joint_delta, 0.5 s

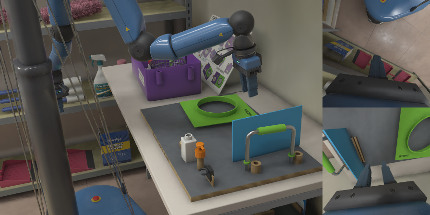R joints 49 15 95 6 -103 -30, 407 -556 1000, 17 -3 -98, 29 96 2, 32. L joints 92 -8 59 0 -52 0, 72 431 670, 0 0 -100, -100 -3 0, 0. Torso joints 820. Base. Camera -422 -1358 1487, 47 77 -43, 84 -55 -6

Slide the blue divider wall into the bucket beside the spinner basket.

R580597329514577393500 L500501498500500500500 B500500500
